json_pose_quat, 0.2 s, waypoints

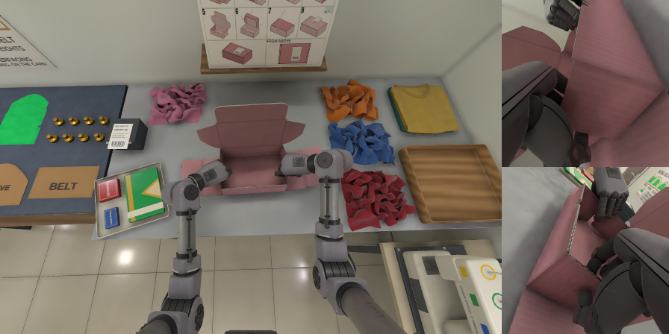R 472 -126 838, 13 16 -98, 9 98 17, 0, tips 17 37 106, 21 51 108, 5 46 62, -12 43 56, -28 40 51. L 490 109 830, 56 -8 -82, -26 93 -27, 0, tips 9 -35 110, 21 -45 108, 5 -45 63, -12 -43 54, -28 -40 51. Base. Head 0 69. Camera 217 0 1570, 36 0 -93, 0 -100 0
{"right": {"position": [0.472, -0.126, 0.838], "rotation": [0.061, 0.049, 0.993, 0.084], "gripper": 0.000, "thumb": [0.017, 0.037, 0.106], "index": [0.021, 0.051, 0.108], "middle": [0.005, 0.046, 0.062], "ring": [-0.012, 0.043, 0.056], "little": [-0.028, 0.040, 0.051]}, "left": {"position": [0.490, 0.109, 0.830], "rotation": [0.283, -0.168, 0.940, -0.094], "gripper": 0.000, "thumb": [0.009, -0.035, 0.110], "index": [0.021, -0.045, 0.108], "middle": [0.005, -0.045, 0.063], "ring": [-0.012, -0.043, 0.054], "little": [-0.028, -0.040, 0.051]}, "base": [0.000, 0.000, 0.000], "head": [0.000, 1.200]}

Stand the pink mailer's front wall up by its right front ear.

{"right": {"position": [0.470, -0.129, 0.831], "rotation": [0.062, 0.128, 0.986, 0.087], "thumb": [0.018, 0.052, 0.099], "index": [0.020, 0.036, 0.098], "middle": [0.005, 0.045, 0.063], "little": [-0.027, 0.039, 0.051]}, "left": {"position": [0.487, 0.109, 0.818], "rotation": [0.265, -0.170, 0.944, -0.095], "thumb": [0.019, -0.054, 0.098], "index": [0.020, -0.034, 0.097], "ring": [-0.012, -0.043, 0.055], "little": [-0.027, -0.039, 0.052]}, "head": [-0.002, 1.200]}
